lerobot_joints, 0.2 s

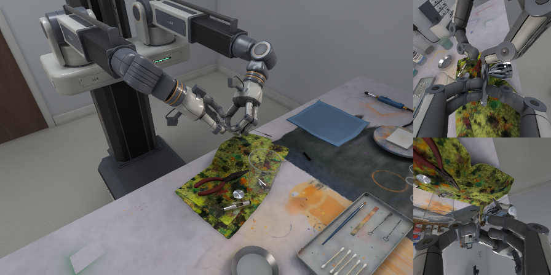R joints -1 92 170 45 -75 -159, 706 10 138, 26 69 -67, -91 40 6, 17, tips 0 -18 129, 12 16 131, -12 16 131. L joints 4 86 171 52 -72 -22, 718 34 101, 32 -73 -60, -91 -6 -42, 5, tips 0 15 130, 12 -7 131, -12 -7 131. Torso joints 596. Camera 1149 -351 543, -65 44 -62, 59 81 -3
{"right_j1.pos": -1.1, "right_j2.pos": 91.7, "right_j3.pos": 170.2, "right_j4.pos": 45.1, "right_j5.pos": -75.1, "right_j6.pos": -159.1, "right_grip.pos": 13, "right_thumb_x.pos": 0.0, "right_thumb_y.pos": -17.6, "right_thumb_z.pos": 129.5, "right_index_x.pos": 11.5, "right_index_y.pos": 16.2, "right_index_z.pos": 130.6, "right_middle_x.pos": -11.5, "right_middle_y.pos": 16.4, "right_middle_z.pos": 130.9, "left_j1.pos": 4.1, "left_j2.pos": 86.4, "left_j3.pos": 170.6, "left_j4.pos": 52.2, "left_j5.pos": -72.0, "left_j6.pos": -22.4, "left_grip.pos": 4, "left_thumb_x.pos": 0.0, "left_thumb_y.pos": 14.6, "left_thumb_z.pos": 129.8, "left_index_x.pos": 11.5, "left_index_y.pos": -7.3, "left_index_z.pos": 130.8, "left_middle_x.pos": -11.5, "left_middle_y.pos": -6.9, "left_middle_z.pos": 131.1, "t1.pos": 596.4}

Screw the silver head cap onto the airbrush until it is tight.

{"right_j1.pos": -1.1, "right_j2.pos": 91.7, "right_j3.pos": 170.1, "right_j4.pos": 45.1, "right_j5.pos": -75.1, "right_j6.pos": -159.0, "right_grip.pos": 5, "right_thumb_x.pos": 0.0, "right_thumb_y.pos": -11.6, "right_thumb_z.pos": 129.5, "right_index_x.pos": 11.5, "right_index_y.pos": 11.2, "right_index_z.pos": 130.6, "right_middle_x.pos": -11.5, "right_middle_y.pos": 11.4, "right_middle_z.pos": 130.9, "left_j1.pos": 4.1, "left_j2.pos": 86.4, "left_j3.pos": 170.6, "left_j4.pos": 52.2, "left_j5.pos": -72.0, "left_j6.pos": -22.4, "left_grip.pos": 0, "left_thumb_x.pos": 0.0, "left_thumb_y.pos": -3.4, "left_thumb_z.pos": 118.8, "left_index_x.pos": 11.5, "left_index_y.pos": 10.0, "left_index_z.pos": 116.7, "left_middle_x.pos": -11.5, "left_middle_y.pos": 10.0, "left_middle_z.pos": 117.5, "t1.pos": 596.4}
